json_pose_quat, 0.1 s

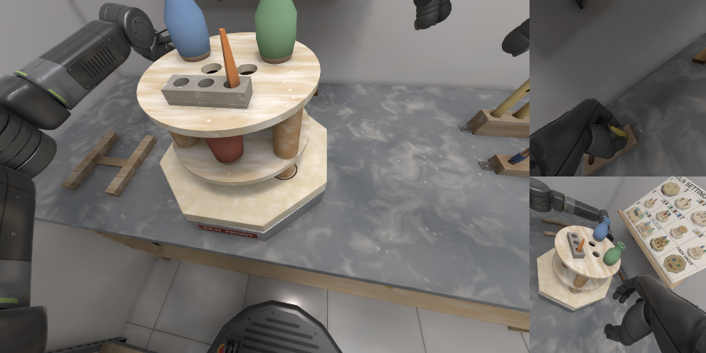R 448 -101 303, 0 1 -100, 76 64 1, 46, tips 15 17 125, 24 77 125, 7 78 125, -10 40 66, -22 39 60. L 760 350 39, 0 -7 -100, -100 4 0, 0, tips 15 -36 125, 17 -58 126, 6 -44 70, -10 -40 62, -21 -39 57. Base. Camera 250 17 361, 54 15 -83, 18 -98 -7
{"right": {"position": [0.448, -0.101, 0.303], "rotation": [0.000, -0.422, -0.907, -0.003], "gripper": 0.046, "thumb": [0.015, 0.017, 0.125], "index": [0.024, 0.077, 0.125], "middle": [0.007, 0.078, 0.125], "ring": [-0.010, 0.040, 0.066], "little": [-0.022, 0.039, 0.060]}, "left": {"position": [0.760, 0.350, 0.039], "rotation": [0.025, 0.693, -0.720, 0.024], "gripper": 0.000, "thumb": [0.015, -0.036, 0.125], "index": [0.017, -0.058, 0.126], "middle": [0.006, -0.044, 0.070], "ring": [-0.010, -0.040, 0.062], "little": [-0.021, -0.039, 0.057]}, "base": [0.000, 0.000, 0.000]}

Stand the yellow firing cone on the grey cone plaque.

{"right": {"little": [-0.021, 0.039, 0.059]}, "left": {"position": [0.756, 0.350, 0.064], "thumb": [0.016, -0.042, 0.123], "index": [0.017, -0.053, 0.125], "middle": [0.006, -0.044, 0.071], "ring": [-0.010, -0.040, 0.063]}}
